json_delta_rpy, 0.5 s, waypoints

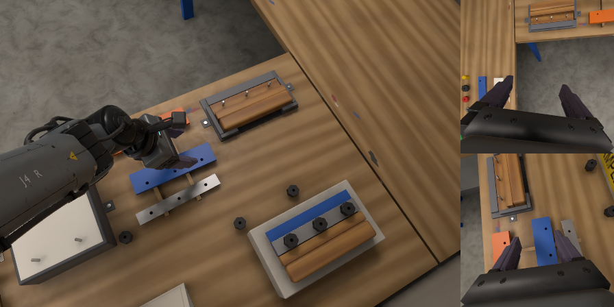R 277 -401 937, 54 -1 -84, -2 -100 0, 68. L 529 -17 1107, 13 -40 -91, -96 18 -21, 94. Base. Camera 225 -660 1552, 21 30 -93, 89 -46 5

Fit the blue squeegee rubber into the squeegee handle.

{"right": {"position": {"x": -32.6, "y": -10.0, "z": -18.3}, "rotation": {"roll": -0.3, "pitch": -6.2, "yaw": -0.2}}, "left": {"position": {"x": 0.2, "y": 0.3, "z": 0.0}}, "base": {"forward": 0.2, "left": 0.0, "turn_left": 0.0}}
